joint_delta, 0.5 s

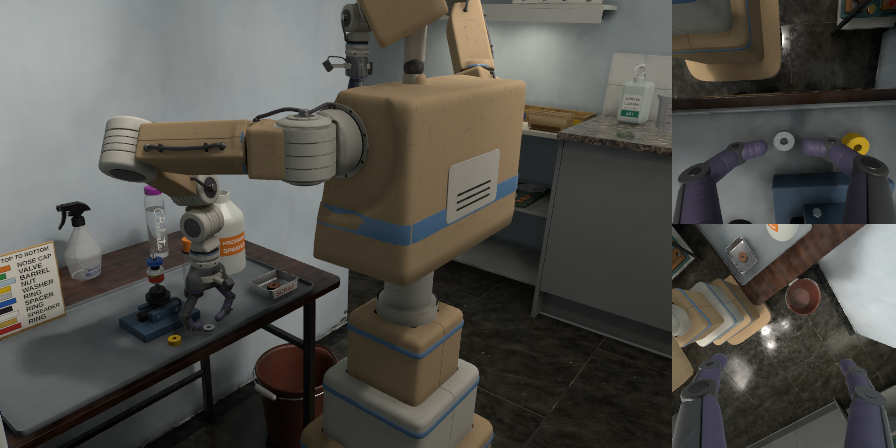R joints 160 22 -137 104 -64 56 -163, 355 -255 401, 0 0 -100, 79 -61 0, 126, tips 0 -74 146, 0 74 147. L joints 91 32 -124 107 -57 -11 72, 334 256 14, 0 0 -100, 1 100 0, 33, tips 0 25 130, 0 -25 131. Torso joints 454. Base. Camera -536 884 645, 60 -72 -35, -76 -64 2

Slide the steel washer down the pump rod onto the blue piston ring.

R500500500501500500500500i500500500 L487498498489509492492499t500500501i500501501 B500500500
